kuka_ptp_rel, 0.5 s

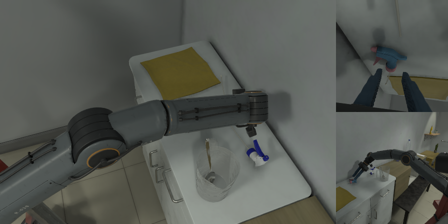R joints -49 58 51 48 63 86, 496 762 66, -33 62 -71, -85 -52 -6, 45. Torso joints 548. Camera 594 41 869, -27 56 -78, 90 43 0

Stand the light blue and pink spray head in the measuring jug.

PTP_REL {A1 -0.64, A2 1.56, A3 -1.49, A4 0.00, A5 -0.48, A6 0.42}
